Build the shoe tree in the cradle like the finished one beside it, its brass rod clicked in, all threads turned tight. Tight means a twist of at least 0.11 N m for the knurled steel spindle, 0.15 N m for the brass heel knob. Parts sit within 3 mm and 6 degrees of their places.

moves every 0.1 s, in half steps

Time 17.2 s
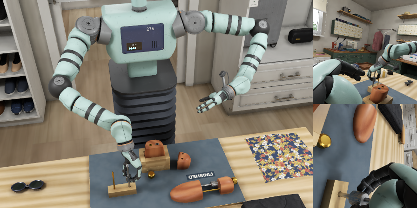C538 R473760469465591478583519447021t512523604i520556605m505556605e407691523 L546727538413548505521528594081t513510603i518411604m503411605e617677613

Rt500499500i500497500m500496500
Rt500507498i500495499m500495499
Rt502521492i499487496m499489496
R498496502t505536481i498482493m499484492
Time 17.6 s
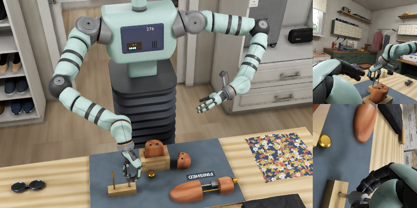C538 R473760469465591478583519447016t513526604i520554605m505554605e407691523 L546727538413548505521528594081t513510603i518411604m503411605e617677613

R498488502t505536480m499483491
R498480502i497481493m499481491
R497472504t503533482m499482491
R497460504t502529485i495483494m500483492
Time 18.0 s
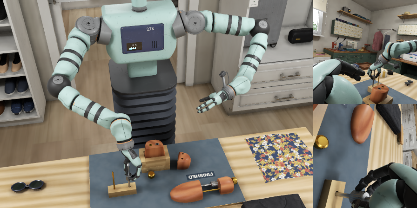C538 R473757469465591478583519447012t514529603i523552605m503554605e407689522 L546727538413548505521528594081t513510603i518411604m503411605e617677613

R498446502t502525488i495486495m502485493
R499434504500498500500t501522491i496488496m501487494e491460492
R506422513500492500500t500518493i498490496m501489495e489452492
R514412525498484498500t500515495i498491497m500490496e487450494
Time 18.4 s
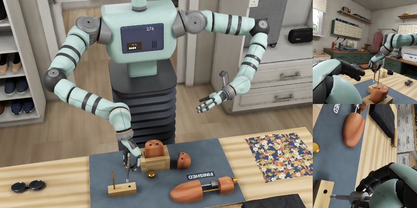C538 R474743470466591477584519449013t514528603i520553605m505555605e404681521 L546727538413548505521528594081t513510603i518411604m503411605e617677613

R523414539498476498500t500514495i498492497m500491496
R531420550500468498500t500513496i498493498
R538432560499460496500t500514495
R543448567499454494500t501518493i498491497m501489495
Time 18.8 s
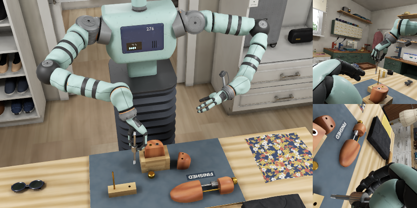C538 R481726480474591468594516471014t513527604i520553605m504555605e401672521 L546727538413548505521528594081t513510603i518411604m503411605e617677613

R548470574499450494500t501519493
R549486576499450496500t501520492i498490496
R549494576499450496500t501521492m500488495
R548500572499450494500
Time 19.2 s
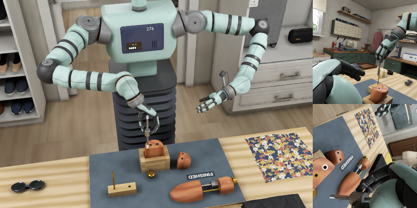C538 R493722496491591460599513508014t512527604i520552605m506555605e402672520 L546727538413548505521528594081t513510603i518411604m503411605e617677613

R540512560499458494500t502521492
R528522546501470496500
R513520527500484498500
R502514511500494498500
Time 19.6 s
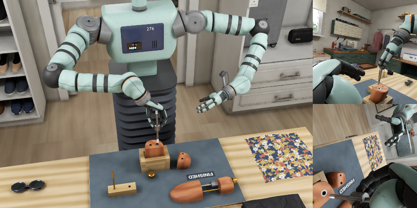C538 R500727506503591459595510531014t512527604i520552605m506555605e405677520 L547727538413548505521528594081t513510603i518411604m503411605e617677613

R497508504t503519492i498491497
hold
hold
hold
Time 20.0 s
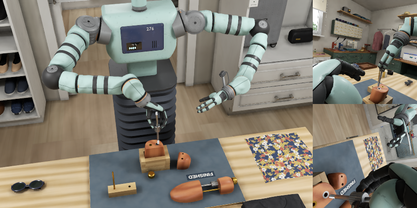C538 R500728506504591459594510531014t513527603i520553605m506555605e405678520 L546727538413548505521528594081t513510603i518411604m503411605e617677613

R497496504
R495498505502500502500
R491498506
R491498506502500502500
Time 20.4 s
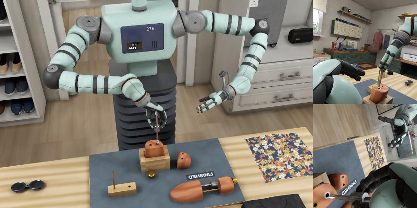C538 R500728506503592460594511531014t513527603i520553605m506555605e405677520 L546727538413548505521528594081t513510603i518411604m503411605e617677613

R495500505
R500502502502500500500
R500504500
R500504500
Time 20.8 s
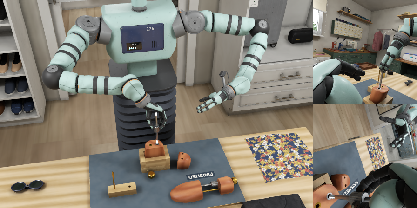C538 R499729506502592461594511532014t513527603i520553605m506555605e405678520 L546727538413548505521528594081t513510603i518411604m503411605e617677613

R500504500
R500504502
R497504504
R497504504
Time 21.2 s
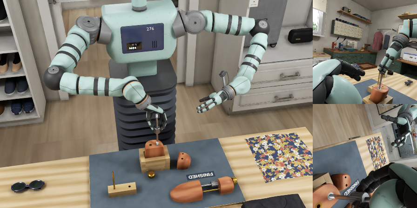C538 R500731506502592461594511532014t513527603i520553605m506555605e406679520 L546727538413548505521528594081t513510603i518411604m503411605e617677613

R497504504
R498504502
R498504502
R498504502
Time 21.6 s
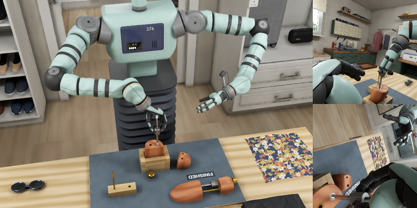C538 R500733506502592461594511532014t513527603i520553605m506555605e406680520 L546727538413548505521528594081t513510603i518411604m503411605e617677613

R496502501
hold
Rt502519493m499487494
R497496504
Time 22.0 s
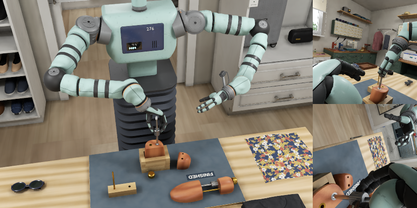C538 R500734506502592461594511532014t513527603i520553605m506555605e405681520 L546727538413548505521528594081t513510603i518411604m503411605e617677613

hold
R500496502500514500500
R502496502500540498500
R501498504498564498500
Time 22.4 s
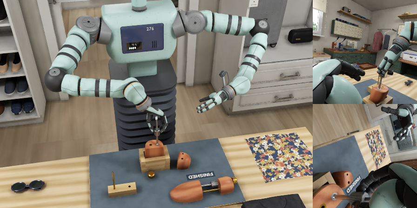C538 R500734506497592462598511518014t513527603i520552605m505555605e407681520 L546727538413548505521528594081t513510603i518411604m503411605e617677613

R504498503498586498500
R506498501500600498500
R504498501501602496500
R504498499498602498500
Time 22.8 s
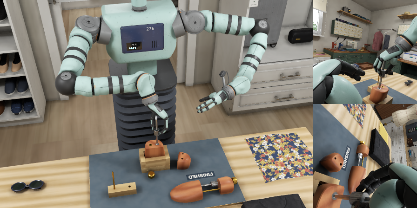C538 R500734507474593473586509449014t513527603i520552605m505555605e418685519 L546727538413548505521528594081t513510603i518411604m503411605e617677613

R502498498498602498500
R500496498498602498500
R498498498500602498500
R498498498500602498500
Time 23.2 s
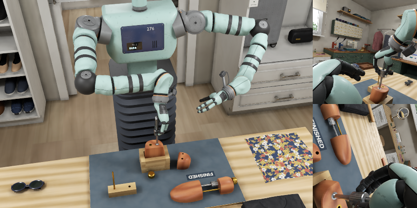C538 R501734506465593498525508403014t513527603i520552605m505555605e436682519 L547727538413548505521528594081t513510603i518411604m503411605e617677613

R496498497500602500500e584430507
R496496497500594500500e579422510
R494496499498578498500e563436513
R494496501498552498500e539460511
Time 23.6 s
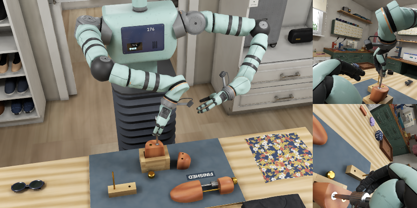C538 R501734506471594520463508408013t513527603i520552605m505555605e452667521 L547728538413548505521528594081t513510603i518411604m503411605e617677613

Rt503520493i497490497m500486493
R495498503500504500500
hold
hold
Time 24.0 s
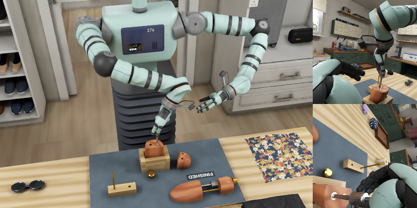C538 R501734505475594523448507415014t513527604i520553605m506554605e454665522 L546727538413548505521528594081t513510603i518411604m503411605e617677613

R497496504500500500500
hold
hold
hold
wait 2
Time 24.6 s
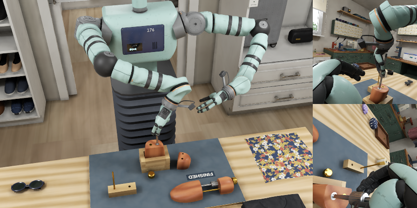C538 R501734505475594523448508415014t513527604i519553605m506554605e454665522 L547727538413548505521528594081t513510603i518411604m503411605e617677613

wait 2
Rt501514495i499493498m499491496
Rt500504499i500498499m500497499
Rt500499500i500501500m500501500
Rt500498500i499501500m501501500
Rt500498500i499502500m500502500
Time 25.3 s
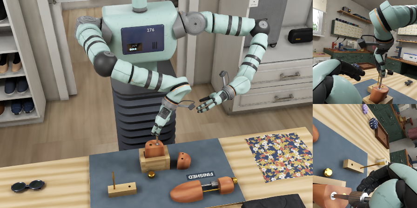C538 R501734506475594523448507415018t513525604i519555605m506556606e454665522 L546727538413548505521528594081t513510603i518411604m503411605e617677613

Rt500498500i500502500m500502500
R498498502t500493500i500506500m500506500
Ri500507500
Ri500505500
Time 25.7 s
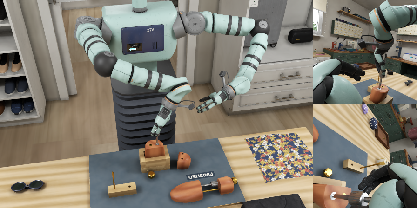C538 R501734506475594523448507415030t513519604i519562605m506562606e454665522 L546727538413548505521528594081t513510603i518411604m503411605e617677613

Rt499497500m500501500
R498496502500494500500
R497498504502470500500
R497500508502442502500
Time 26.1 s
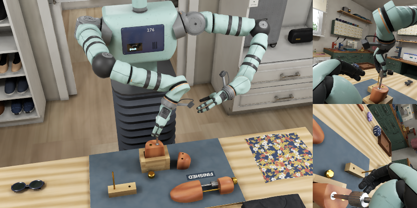C538 R501734506471594520462508408033t513517604i519563605m506562606e453666521 L547727538413548505521528594081t513510603i518411604m503411605e617677613

R496500509500420502500e448538484
R496498509500404502500e430554483
R494498509500398502500
R494498509500396502500
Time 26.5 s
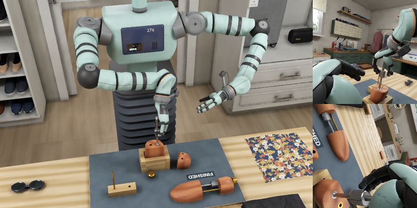C538 R501734507464593498525508403033t512517604i519563605m506562606e438676518 L546727538413548505521528594081t513510603i518411604m503411605e617677613

R495496507500396502500
R493498505500398502500
R491500504500396502500
R491500504500396502500
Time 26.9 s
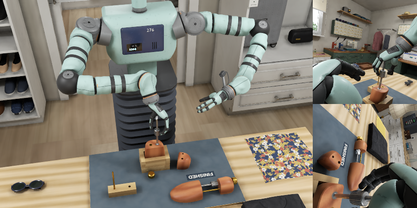C538 R500734507477592469591509459033t512517604i519563605m506562606e418683518 L546727538413548505521528594081t513510603i518411604m503411605e617677613

R491498503500396502500
R490498500501396504500
R490498498501396504500
R492498497502398502500 L498498502
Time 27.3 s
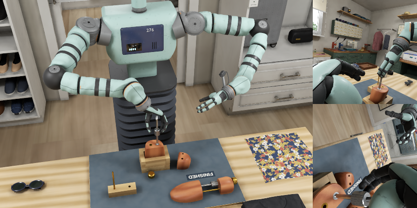C538 R499734507503592460592513537033t512517604i519563605m506562606e406678519 L546727538413548505521528594081t513510603i518411604m503411605e617677613

R495496495502398502500
R495496495504396503500
R497496495504396501500
R497496495502396500500
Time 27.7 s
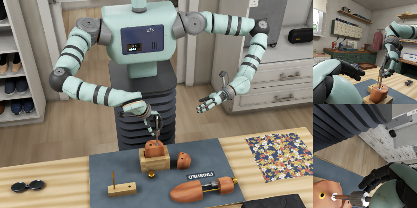C538 R499734506529592476538512592033t512517604i519563605m506562606e411680519 L546727538413548505521528594081t513510603i518411604m503411605e617677613

R497498495500396502500
R499498496499396504500
R501496496499396504500
R503496496497396504500
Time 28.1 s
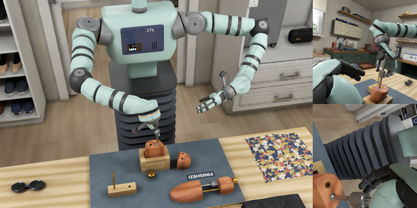C538 R500734505537593504460512591033t512517604i519563605m506562606e430680517 L546727538413548505521528594081t513510603i518411604m503411605e617677613

R503496496497396506500
R502496498497400506500
R500496498497416504500
R500496498497436504500
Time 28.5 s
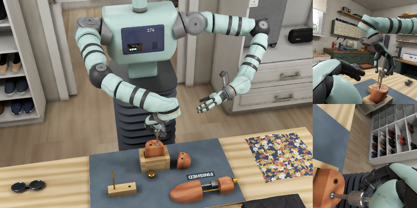C538 R500734505525593526411511544033t512517604i519563605m506562606e448677520 L547727538413548505521528594081t513510603i518411604m503411605e617677613

R498498500498466502500
hold
hold
R498496502498500502500
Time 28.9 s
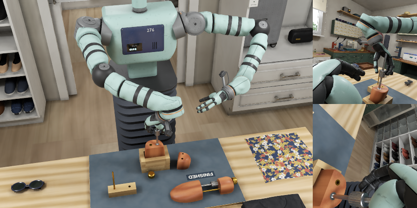C538 R500734505522594528407511535033t512517604i519563605m506562606e451677521 L546727538413548505521528594081t513510603i518411604m503411605e617677613

hold
hold
R495500505494500475500t500503500i501497500m500496500e446520486
R491500506488498453500t500509500i501491500m500494500
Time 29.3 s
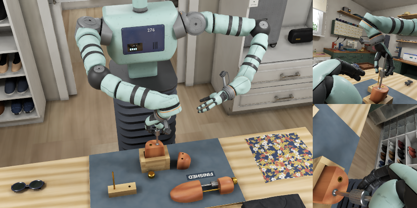C538 R501734505533591524409524534030t512518604i520561605m506560606e447679520 L547727538413548505521528594081t513510603i518411604m503411605e617677613

R487496502490498464500t500505500i500490500
Rt500504500i499500500m500494500
Rt500499500i499500500m500497500
Rt502515496i499492498m499493497
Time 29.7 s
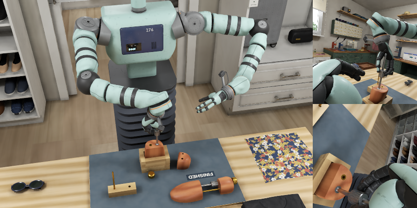C538 R500734505542588522412534533021t512522604i520557606m506555606e437683519 L546727538413549505521528594081t513510603i518411604m503411605e617677613

R502498502t503528489i498483495m499488494
R498498502500506500500t503528489m499488494
R493498503500528498500i498483494m499487494
R493498505501552496500
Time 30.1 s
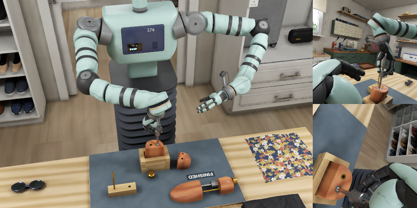C538 R501734505545588516418534546016t513525604i520555605m505553604e436684519 L547727538413548505521528594081t513510603i518411604m503411605e617677613

R493498507501576496500t502525490i498485495m500489495
R497498508501594496500t503527489i498485495
R499498508499602494500
R499498508499604494500t503528487i498484494m500489495
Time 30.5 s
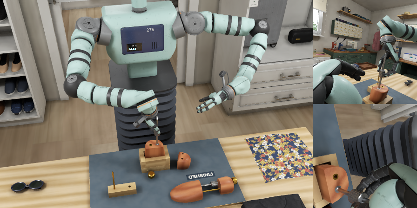C538 R500734506547586481469536588016t513525604i521555605m505552604e424687519 L546727538413548505521528594081t513510603i518411604m503411605e617677613

R499498508501602494500t502526489i497485495m500490496
R501498506501602494500t502525490m500491496
R503498507499602494500t502524490i497486495
R503498505499604494500t502522491i498486496m500492497
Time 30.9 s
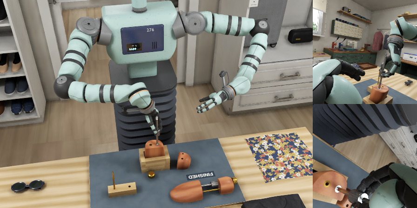C538 R500734506522585452542536583016t513525604i520555605m505552604e413689520 L546727538413548505521528594081t513510603i518411604m503411605e617677613

R503498505499604494500i498487496e487500502
R503498505499602496500t501521492
R504500503499602496500m500493497
R504498501499602496500t501520493e533500496
